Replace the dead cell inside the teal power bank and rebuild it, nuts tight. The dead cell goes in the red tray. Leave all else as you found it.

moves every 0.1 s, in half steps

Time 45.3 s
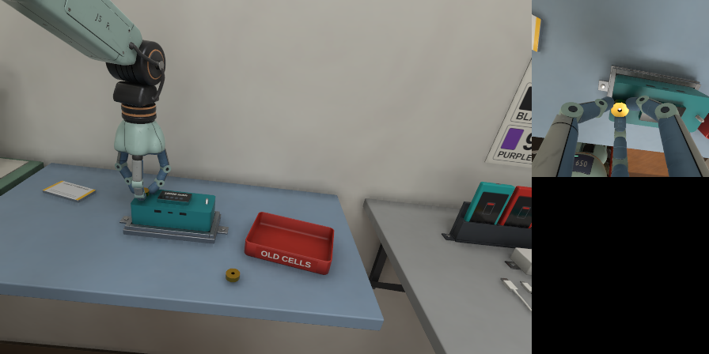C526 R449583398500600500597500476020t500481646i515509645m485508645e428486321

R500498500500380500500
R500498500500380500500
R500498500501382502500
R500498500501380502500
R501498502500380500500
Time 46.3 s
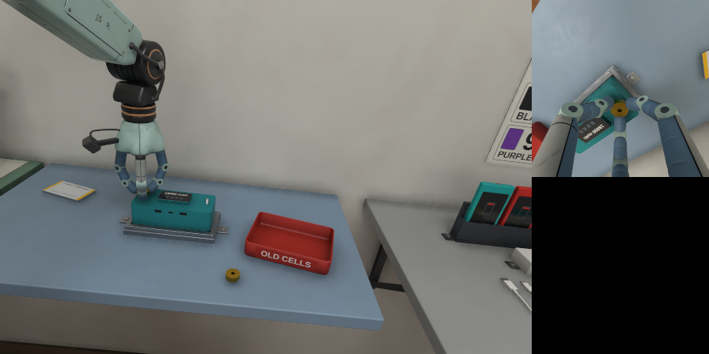C526 R449583398500600500459500591020t500481646i515509645m485509645e428486321

R499498498500380500500
R499498498500380500500
R499498498501380502500
R499498498501382502500
R499498498502382499500
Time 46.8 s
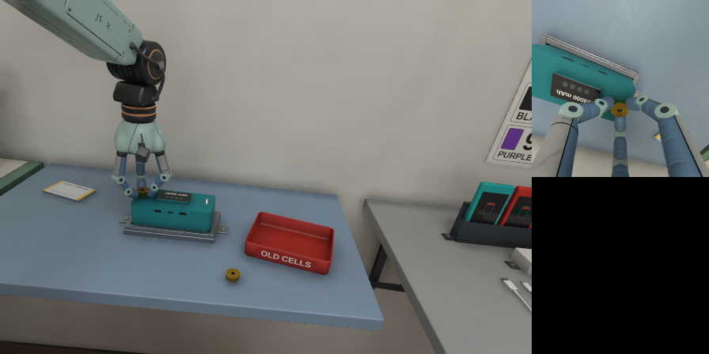C526 R449583398499600500400499503020t500481646i515509645m485509645e428486321

R499498498502382499500
R499498498500380500500t500508496i491495495m510494495
R499500498500380500500t500503499i497499499m503498499
R499500498500398500500t500499500i501501500m499501500
R499498498500480500500t500497500i503502500m497502500
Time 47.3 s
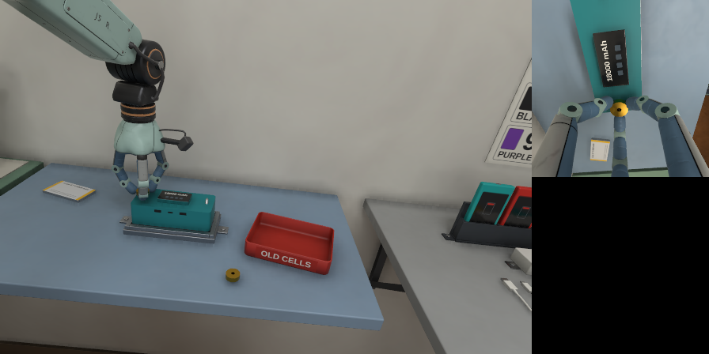C526 R449583398500600500442500419023t500479647i516509646m483509646e428486321

R498500501500568500500
R498500501500612500500
R500500500500620500500i502501500m499501500
R501500502500620500500t500499500i502501501m498502501
R501500502500618500500
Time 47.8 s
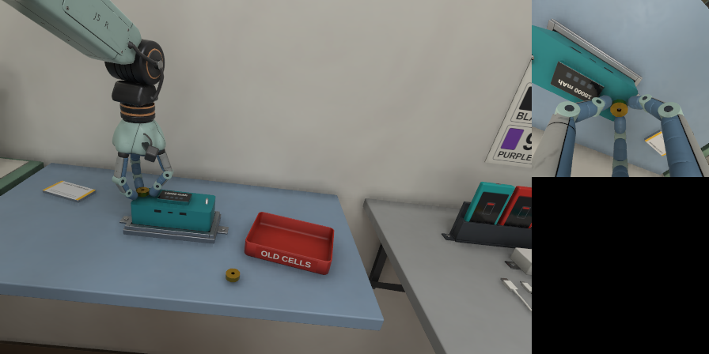C526 R449583398500600500400500508029t500477646i519511646m481511646e428486321

R501500502498618501500i502501501
R501500502498618501500
R501500502500620500500
R500500500500620500500
R500500500500618500500
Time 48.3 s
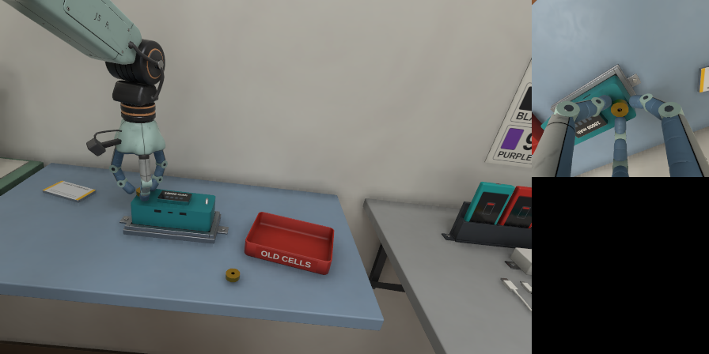C526 R449583398500600500463500593031t500477646i520512646m480512646e428486321

R503500501500620500500
R503500501500618500500
R502500499500620500500
R500500500500618500500
R500500500500618500500
